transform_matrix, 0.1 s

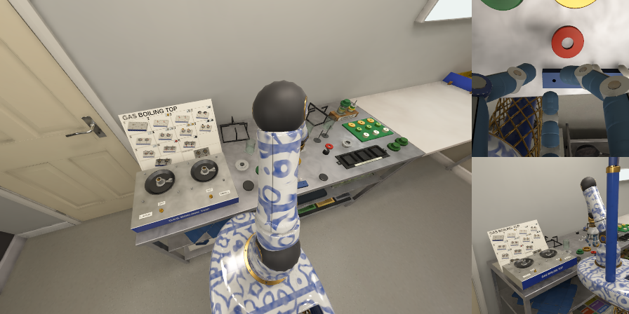R 354 -217 950, 1 1 -100, -56 -83 -1, 27, tips 0 -25 147, 17 10 147, -17 10 147. Base. Camera 13 128 1595, 61 -19 -77, -31 -95 0
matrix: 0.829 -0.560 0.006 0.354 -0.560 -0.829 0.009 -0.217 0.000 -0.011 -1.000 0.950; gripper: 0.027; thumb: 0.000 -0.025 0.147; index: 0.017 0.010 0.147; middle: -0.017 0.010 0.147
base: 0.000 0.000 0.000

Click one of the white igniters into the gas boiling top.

matrix: 0.834 -0.552 0.003 0.338 -0.552 -0.834 0.001 -0.259 0.002 -0.002 -1.000 0.940; gripper: 0.016; thumb: 0.000 -0.023 0.145; index: 0.010 0.006 0.144; middle: -0.010 0.006 0.144
